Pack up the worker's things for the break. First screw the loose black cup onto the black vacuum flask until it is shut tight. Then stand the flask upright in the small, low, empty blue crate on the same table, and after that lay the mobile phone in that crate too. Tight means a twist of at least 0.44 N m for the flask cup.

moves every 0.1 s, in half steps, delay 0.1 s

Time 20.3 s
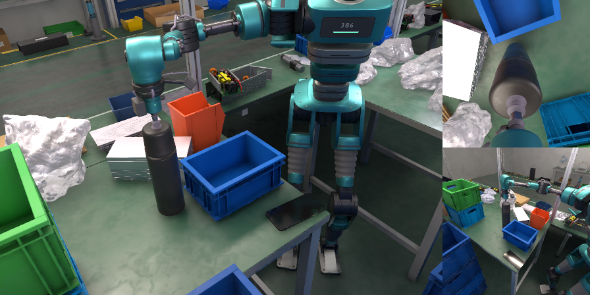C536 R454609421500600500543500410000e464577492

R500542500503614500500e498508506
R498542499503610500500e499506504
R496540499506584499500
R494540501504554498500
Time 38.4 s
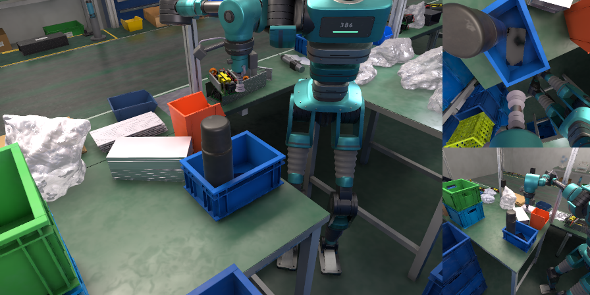C536 R504597443500600499463501593040e462561503

hold
hold
hold
hold
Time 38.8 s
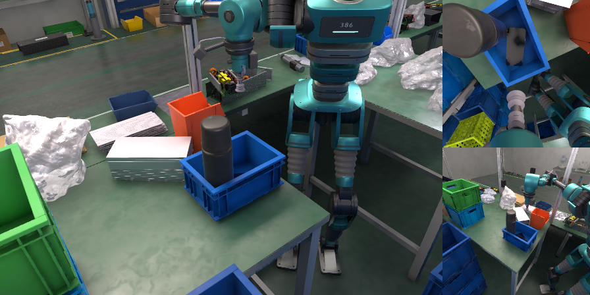C536 R504597443500600499463501593040e462561503

hold
hold
hold
hold
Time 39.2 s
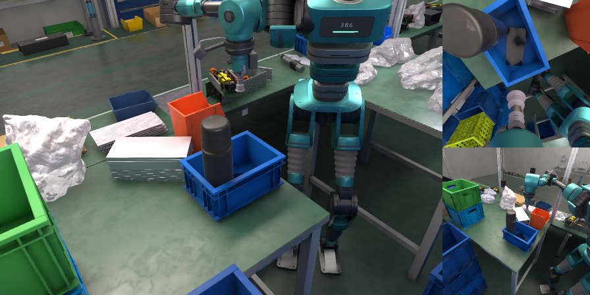C536 R504597443500600499463501593040e462561503

done
